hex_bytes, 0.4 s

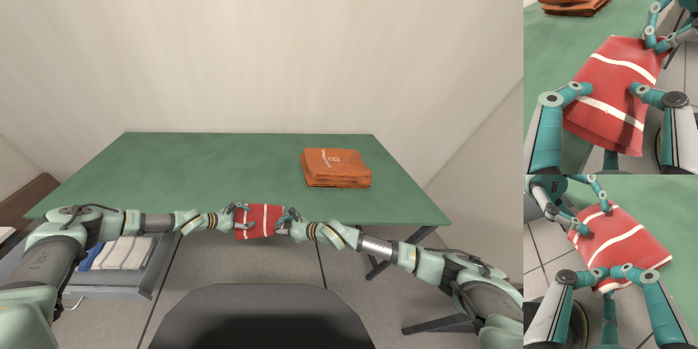R 69 637 385, -67 58 47, 73 41 54, 5, tips 0 -11 143, 9 2 142, -10 3 142. L -62 645 426, 77 51 38, 59 -32 -74, 60, tips 0 39 147, 33 -19 147, -33 -19 147. Base. Head 0 42. Camera 1463, 0 67 74, 100 0 0

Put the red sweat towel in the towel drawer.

800800800800800800D5F8008008008008008008008008008137E47E586B81B74EB908007937FA7A68327F585982C7F5800800800800800
